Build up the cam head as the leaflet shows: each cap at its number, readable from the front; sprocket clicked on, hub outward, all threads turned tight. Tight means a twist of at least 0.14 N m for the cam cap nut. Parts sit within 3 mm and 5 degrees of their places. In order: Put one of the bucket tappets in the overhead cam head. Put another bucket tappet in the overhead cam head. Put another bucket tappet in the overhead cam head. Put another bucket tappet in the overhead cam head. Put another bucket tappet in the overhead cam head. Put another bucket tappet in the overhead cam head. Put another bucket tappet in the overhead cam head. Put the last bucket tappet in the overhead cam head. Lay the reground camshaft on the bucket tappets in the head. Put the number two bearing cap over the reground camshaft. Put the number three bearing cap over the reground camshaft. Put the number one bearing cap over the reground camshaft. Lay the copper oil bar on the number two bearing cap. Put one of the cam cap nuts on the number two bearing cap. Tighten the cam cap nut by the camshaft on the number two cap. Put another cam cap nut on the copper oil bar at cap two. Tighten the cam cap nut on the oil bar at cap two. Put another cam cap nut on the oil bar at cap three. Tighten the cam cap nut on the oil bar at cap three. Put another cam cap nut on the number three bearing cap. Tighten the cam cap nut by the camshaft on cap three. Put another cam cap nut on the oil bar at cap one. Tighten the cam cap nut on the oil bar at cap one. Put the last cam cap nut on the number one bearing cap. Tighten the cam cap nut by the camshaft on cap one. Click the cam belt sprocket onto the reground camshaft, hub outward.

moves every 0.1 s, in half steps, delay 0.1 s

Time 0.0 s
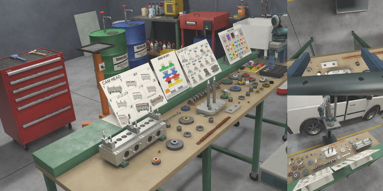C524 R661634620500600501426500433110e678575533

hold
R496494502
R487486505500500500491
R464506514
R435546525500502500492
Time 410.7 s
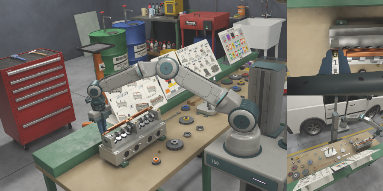C524 R430685567500600500574500567012e515604558

R500500500500614500500
R500500500502620500500
R500500498502620500500
R500498498502620500500
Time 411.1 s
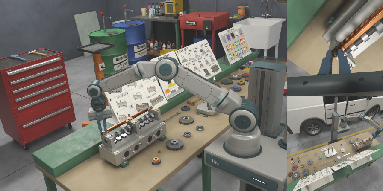C524 R431685567500600500599500489012e514603553

R500498498502620500500
R498498498500622500500
R498498498500622500500
R498498498500620500500
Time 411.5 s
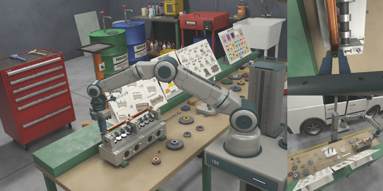C524 R431685567500600500555500417012e513602547

R498498498500620500500
R498498498500622500500
R498498498502622500500
R498498498502620500500
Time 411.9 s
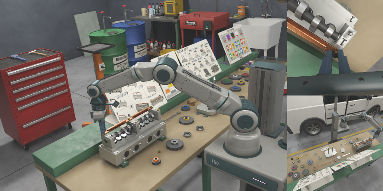C524 R431685567500600500472500404012e512602542

R498498498500620500500
R498498498500620500500
R498498498500620500500
R498498498502622500500
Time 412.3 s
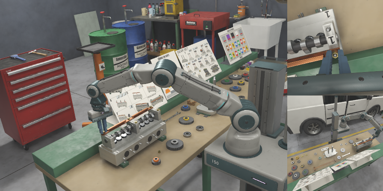C524 R431685567500600500409500460012e510603537

R498498498502622500500
R498498498500620500500
R498498498500620500500
R498498496500620500500
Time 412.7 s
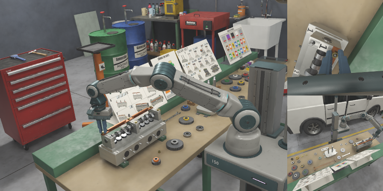C524 R431685567500600500410500544012e508605532

R498498496500608500500
R498498496500586500500
R498498496500554500510
R498498496500524500508
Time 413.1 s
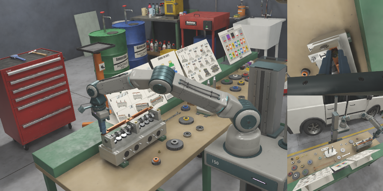C524 R431685567500600500453500588014e507607529

hold
hold
R502500502500486500500
R502500502500464500500
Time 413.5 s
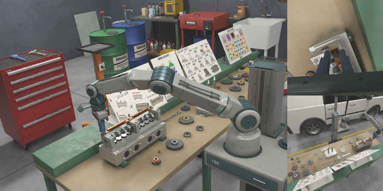C524 R430685567500600500453500588020e507607529

R502500502500434500500
R502500502500404500500
R500500502500386500500
R500500500500380500500
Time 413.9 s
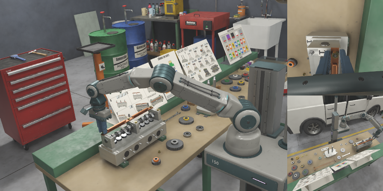C524 R430685567500600500410500544020e508605532

R500500502500380500500
R500500500498378500500
R502498500498378500500
R500498498500378500500
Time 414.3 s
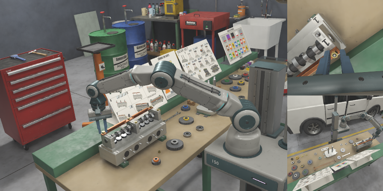C524 R430685567500600500409500459020e510604537

R500500498500380500500e511492529
R500502500500380500500
R502500504498380500500
R502498500498378500500
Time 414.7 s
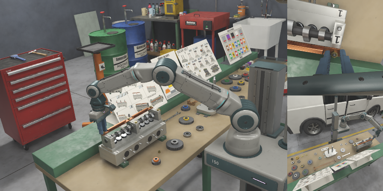C524 R430685567500600500472500404020e512602543

R500498498500378500500
R500500500500380500500
R500500502500380500500
R500500502498380500500
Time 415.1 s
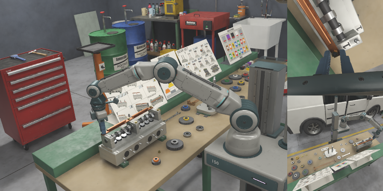C524 R430685567500600500556500417020e513602548

R500500500498378500500
R500502500500378500500
R502500500500380500500
R502500500500380500500
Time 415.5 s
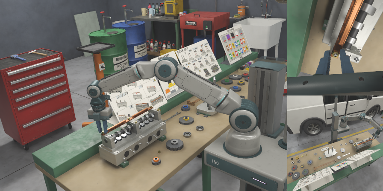C524 R430685567500600500599500490020e514603553

R502500500498380500500
R500502500498380500500
R500500500500392500500
R500500500500414500500
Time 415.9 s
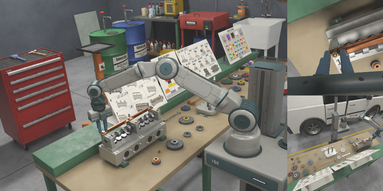C524 R430685567500600500574500567020e515604558

R500500500500446500500
R500500502500476500500
hold
hold
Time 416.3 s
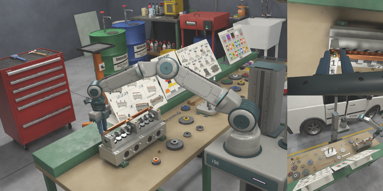C524 R430685567500600500555500583020e515605559

R500500498500500500480
hold
R502500500500500500500
hold
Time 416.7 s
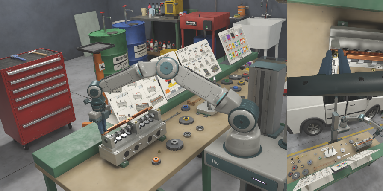C524 R430685567500600500555500583012e515605559

R502500500500504500500
R502500500500524500500
R500500500500548500500
R500500500500578500500
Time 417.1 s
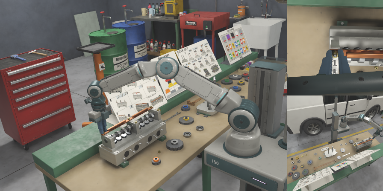C524 R430685567500600500568500573012e515604558

R500500500500600500500
R500500500500612500500
R500500500502614500500
R500498498502614500500
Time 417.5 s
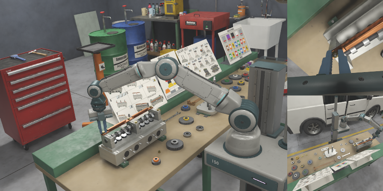C524 R431685567500600500600500505012e514603554

R500498498502614500500
R500498498500614500500
R500498498500612500500
R498498498500612500500
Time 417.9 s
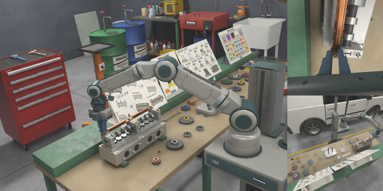C524 R431685567500600500572500431012e513602549

R498498498500614498500
R498498498500614500500
R498498498500614500500
R498498498502614500500
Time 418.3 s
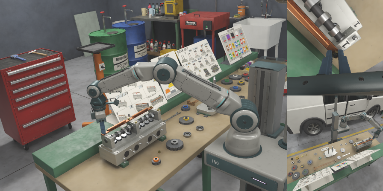C524 R431685567500600500498500400012e512602544

R498498498502614500500
R498498498500614500500
R498498498500614500500
R498498498502614500500
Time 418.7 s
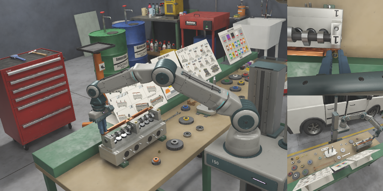C524 R431685567500600500425500433012e510603539

R498498498502614500500
R498498498502612500500
R498498498500608500500
R498498498500590500500
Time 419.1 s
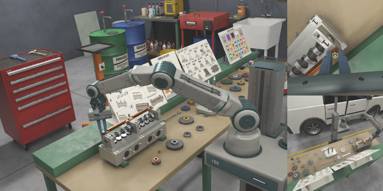C524 R431685567501600500400501508012e509604534

R498498496500570500500
R498498496500558502500
R498498496500554500500
R498498496500552500500
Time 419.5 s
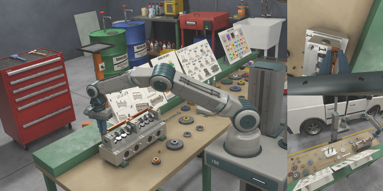C524 R431685567500600500414500552012e508605532

R498498496500552500500
R498498496500552500500
R498498496500550500500
R498498496500532500500
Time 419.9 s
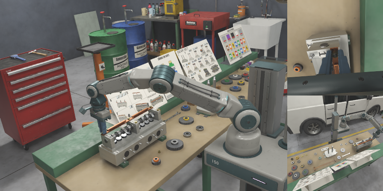C524 R431685567500600500439500579012e507606530

hold
hold
R500498498500500500510
R500500500
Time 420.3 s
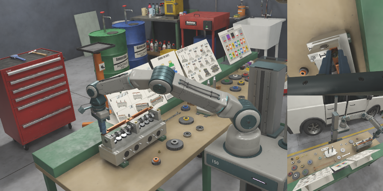C524 R431685567500600500443500582022e507607529

hold
hold
R502500502
hold
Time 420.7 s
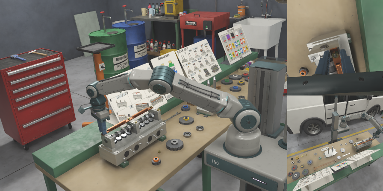C524 R431685567501600500443500582022e507607530

hold
R500500502
hold
R504488500500498500500
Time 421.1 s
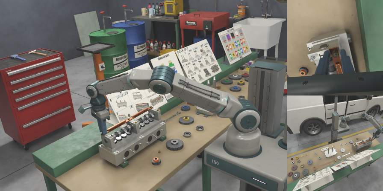C524 R431685568501600500443500582022e507607530

R512468499500490500500
R542460504500468500500
R583476513500434500500e560414502
R613492516500410502503
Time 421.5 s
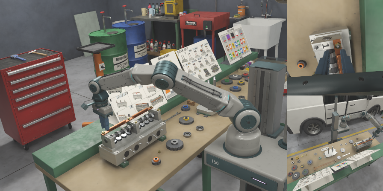C524 R439680569500600500425500566022e514596530

R625498515500400500500
R625500515500398500500
R623500517498400498500
R613516516498408498500
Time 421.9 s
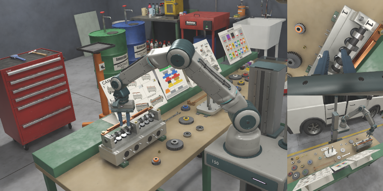C524 R465680572499600500400499500025e532578533

R595544512500422498500
R583578511500432500500
R583606513500432500500
R583618513500432498500
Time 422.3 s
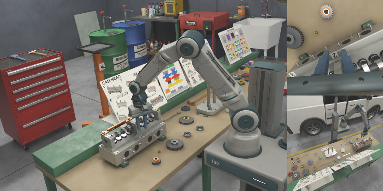C524 R484694575499600500414499449025e538575540

R581618511500436498500
R563602509500448500500
R542574506500468500500
R518544502500484500500
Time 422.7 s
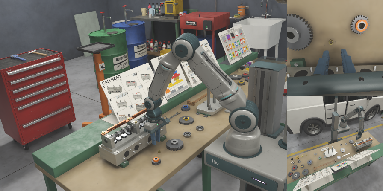C524 R497715577500600500439500421025e534581550

R504518498
hold
hold
hold
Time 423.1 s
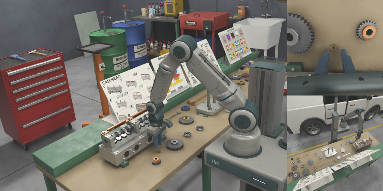C524 R498717577500600500441500420025e533582552

R502522504
R505546507
R506554505
R502542502
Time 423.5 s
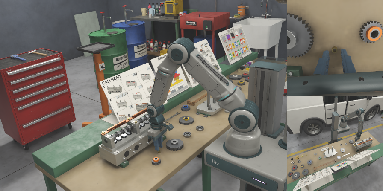C524 R499725578500600500440500420025e529586555

R500522500
R500508500
hold
R500500500500500500475
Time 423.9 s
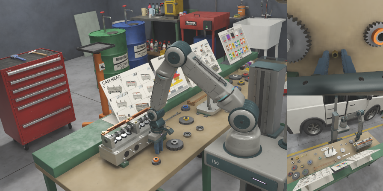C524 R499728578500600500440500420025e527589556

hold
hold
hold
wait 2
R500466498
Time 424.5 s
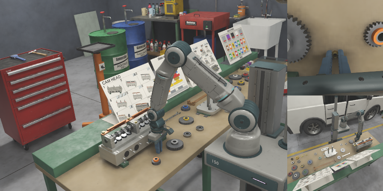C524 R499728578500600500440500420012e527589556

R498430498500496500500
R487396495500482500500
R473386489500462500500
R451392485500438500500
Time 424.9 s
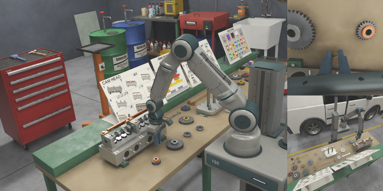C524 R496709577499600500452500412012e537578549

R436408479500418498500
R422422474500400498500e518490504
R413428470498390500500e507498513
R414432473498388500500e497506514
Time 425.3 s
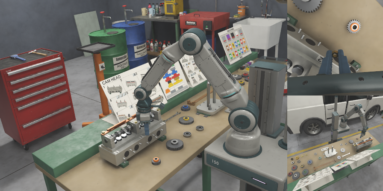C524 R480692571500600500518500402012e542574548

R416440473500392500500
R417450471500394500500
R417458471498394500500
R418468473498392500500
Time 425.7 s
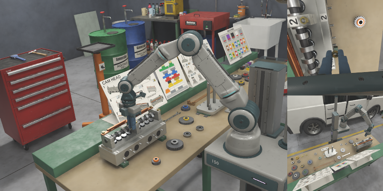C524 R463680565501600500582499443012e538578551

R418476475500392502500
R418482473500394502500
R420484473500398502500
R436488477500416500500
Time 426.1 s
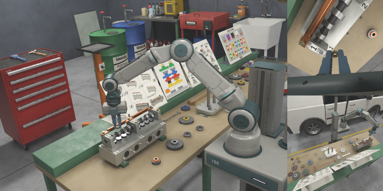C524 R446676560500600500599500515012e529587555

R456492483500440500500
R477496491500468500500
hold
hold
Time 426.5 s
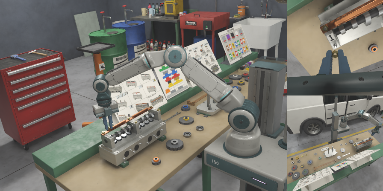C524 R440675557501600500591499542012e524591555

hold
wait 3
R500500502
hold
hold
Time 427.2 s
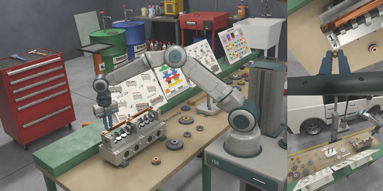C524 R440675558500600500591500542012e524591555

hold
R502524498
R502546498
R502550498
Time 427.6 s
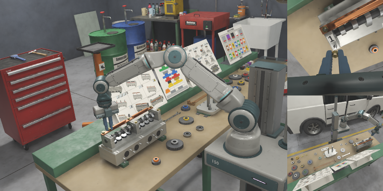C524 R440680557501600500591499542012e523592556

R500534500500500502500
R502524498
R502518500
R500512500
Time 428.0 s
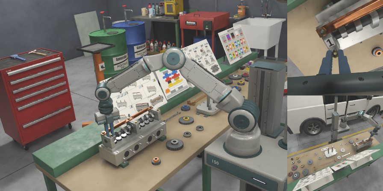C524 R440685557500600500591500542012e522594556

hold
hold
R500502500500524498500
R500500500500550500500
R500500500500580500500
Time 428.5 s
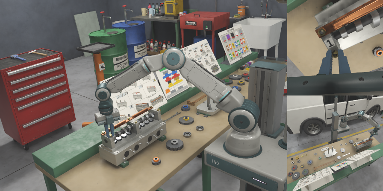C524 R440685557500600500595500532012e522593555

R500500500500602500500e496496479
R500500500500612500500
R500500500500614500500
R500500500500614498500
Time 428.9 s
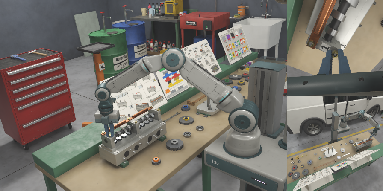C524 R440686557500600500592500461012e521592550

R500500500502614498500
R500500500502614498500
R500500500502614500500
R500498500500614500500
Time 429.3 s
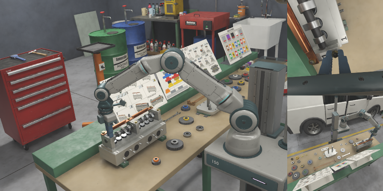C524 R440686557500600500534500406012e520592543

R500498500500616500500
R500498498502616500500
R500498498502614500500
R500498498500614500500
